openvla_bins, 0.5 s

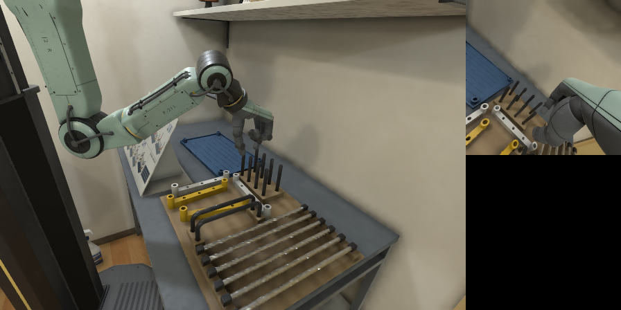R 52 -25 685, 3 86 51, 78 -33 52, 19, tips 20 27 149, 20 79 150, 8 52 90, -13 48 80. Base. Camera 524, 5 -88 -46

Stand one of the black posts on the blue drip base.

122 112 219 127 100 118 29 128 129 128 128 128 128 128 128 128 128 128 128 128 128 128
